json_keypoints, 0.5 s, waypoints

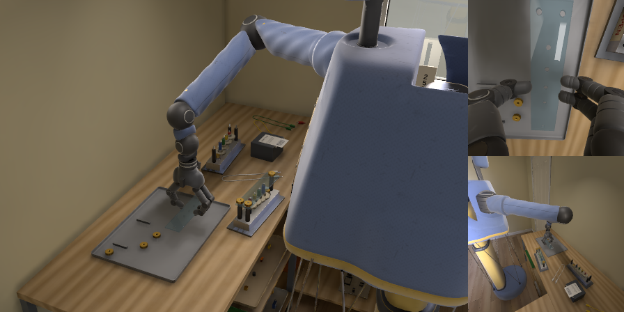R 607 -218 83, 0 0 -100, -100 5 0, 47, tips 0 -36 160, 15 33 161, -15 33 161. Base. Camera -69 1045 1127, 32 -80 -50, -93 -38 1
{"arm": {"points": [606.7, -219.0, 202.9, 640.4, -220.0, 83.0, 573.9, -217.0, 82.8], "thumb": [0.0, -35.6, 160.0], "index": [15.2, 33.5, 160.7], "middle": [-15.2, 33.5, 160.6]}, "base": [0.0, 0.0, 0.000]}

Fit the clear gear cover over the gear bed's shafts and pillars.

{"arm": {"points": [623.8, -312.3, 265.8, 649.3, -313.3, 145.7, 597.8, -311.0, 145.8], "thumb": [0.0, -28.5, 156.9], "index": [15.2, 27.5, 158.8], "middle": [-15.2, 27.5, 158.6]}}
